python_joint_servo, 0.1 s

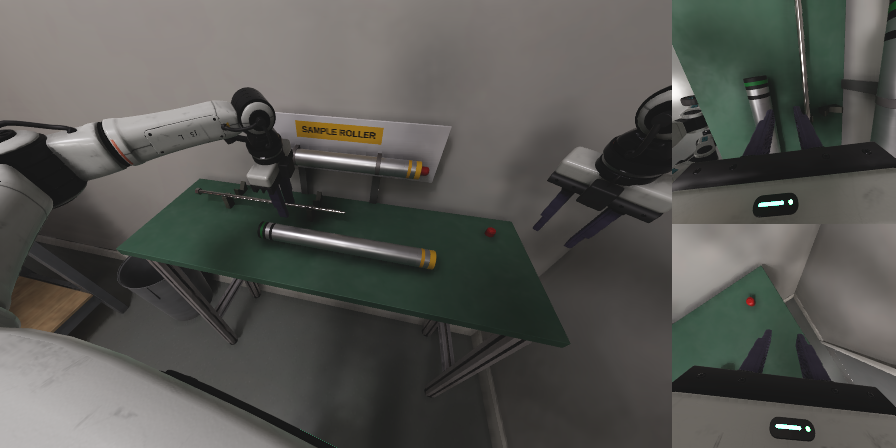R joints 100 42 -92 82 -98 90 -106, 591 -287 152, 24 -13 -96, -55 -83 -2, 46. L joints 89 54 -86 94 -99 86 -43, 540 309 93, 19 2 -98, 98 11 19, 36. Torso joints 357. Base. Camera 147 27 480, 67 24 -70, 34 -94 0
right.servo_j([1.740, 0.730, -1.610, 1.439, -1.713, 1.566, -1.849])
right.gripper.move(0.046)
left.servo_j([1.551, 0.942, -1.497, 1.642, -1.719, 1.499, -0.756])
left.gripper.move(0.036)
torso.move(0.357)
base.move(0.000, 0.000, 0.000)

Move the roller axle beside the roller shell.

right.servo_j([1.691, 0.582, -1.656, 1.297, -1.844, 1.496, -1.691])
left.servo_j([1.540, 1.055, -1.479, 1.627, -1.749, 1.445, -0.881])
